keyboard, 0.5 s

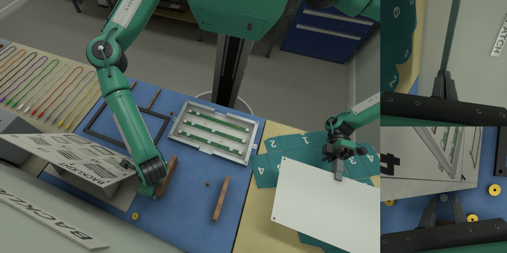R -187 753 174, -27 96 4, 18 0 98, 29. L 468 653 165, -37 0 -93, 1 -100 0, 1. Base. Camera 1549, -3 87 49, 100 3 0

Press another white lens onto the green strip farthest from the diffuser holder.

R> a5 f17 w1 L> x1
